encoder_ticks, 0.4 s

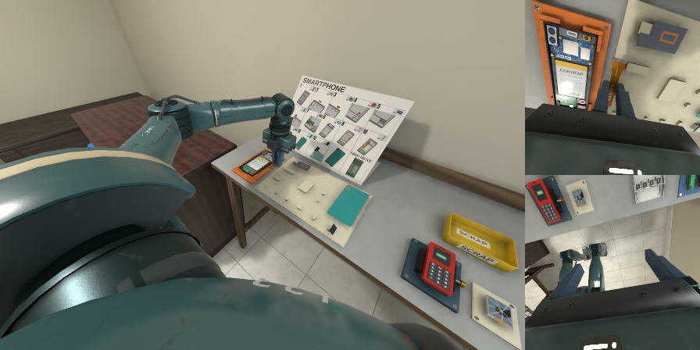R joints 113 77 -81 119 -69 114 -133, 330 -340 259, 0 0 -100, 0 -100 0, 110. L joints 80 56 -83 82 85 -88 27, 510 361 47, -2 -1 -100, 1 -100 1, 13. Torso joints 351. Base. Camera 91 56 460, 54 49 -68, 67 -74 0
3331,2922,1122,3403,1261,3343,536,110,2955,2687,1102,2985,3019,1042,2352,13,351,0,0,2048

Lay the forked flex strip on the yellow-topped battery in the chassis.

3331,2922,1122,3402,1260,3343,535,110,2921,2787,1122,2956,3022,1075,2219,12,351,0,0,2048
